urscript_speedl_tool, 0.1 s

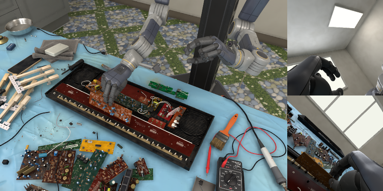R -125 612 558, -38 85 -37, -43 -52 -74, 0, tips 16 39 123, 24 52 125, 7 52 125, -10 43 56, -22 42 51. L 147 436 595, -94 32 -12, 32 95 4, 24, tips 15 -27 124, 24 -66 126, 6 -66 125, -10 -40 66, -22 -39 60. Camera 693, 0 72 69, 100 0 0

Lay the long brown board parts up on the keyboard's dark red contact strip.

speedl(in_tool([0.000, 0.000, 0.000, 0.00, 0.00, 0.00]), a=5) # right
rq_move(254) # right
set_thumb([0.000, 0.000, 0.000]) # right
set_index([0.000, 0.000, 0.000]) # right
set_middle([0.000, 0.000, 0.000]) # right
set_ring([0.000, 0.000, 0.000]) # right
set_little([0.000, 0.000, 0.000]) # right
speedl(in_tool([0.000, 0.000, 0.000, 0.00, 0.00, 0.00]), a=5) # left
rq_move(191) # left
set_thumb([0.000, 0.000, 0.000]) # left
set_index([0.000, 0.000, 0.000]) # left
set_middle([0.000, 0.000, 0.000]) # left
set_ring([0.000, 0.000, 0.000]) # left
set_little([0.000, 0.000, 0.000]) # left
